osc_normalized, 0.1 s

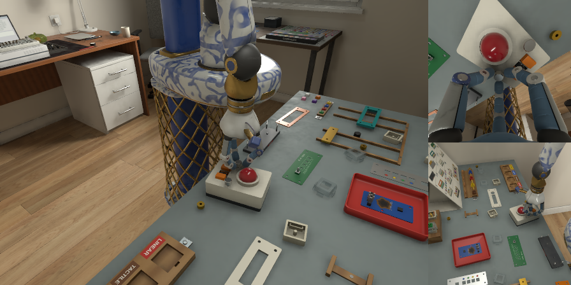R 330 -180 68, -1 0 -100, -81 -59 1, 21, tips 0 -19 147, 16 8 146, -16 8 147. Base. Camera 709 -554 480, -65 52 -56, 63 78 -2

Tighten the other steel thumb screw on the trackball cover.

[0.001, 0.000, 0.008, 0.013, -0.007, 0.353, 0.70, 0.000, 0.000, 0.000, 0.000, 0.000, 0.000, 0.000, 0.000, 0.000, 0.000, 0.000, 0.000]
